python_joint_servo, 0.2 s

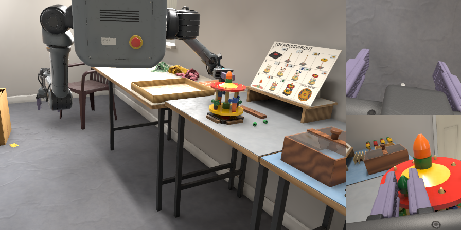R joints 90 -7 130 82 14 96 144, 285 -510 995, -99 -16 0, -16 99 0, 18. L joints 7 4 23 93 4 -87 -28, 479 454 754, 21 11 -97, 1 -99 -11, 94. Torso joints 409. Base. Camera -1202 -105 1300, 94 -8 -32, -7 -100 4
right.servo_j([1.577, -0.121, 2.261, 1.437, 0.247, 1.681, 2.507])
right.gripper.move(0.018)
left.servo_j([0.115, 0.065, 0.409, 1.628, 0.076, -1.517, -0.489])
left.gripper.move(0.094)
torso.move(0.409)
base.move(0.000, 0.000, 0.000)

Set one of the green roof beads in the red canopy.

right.servo_j([1.568, -0.112, 2.274, 1.424, 0.238, 1.680, 2.512])
right.gripper.move(0.000)
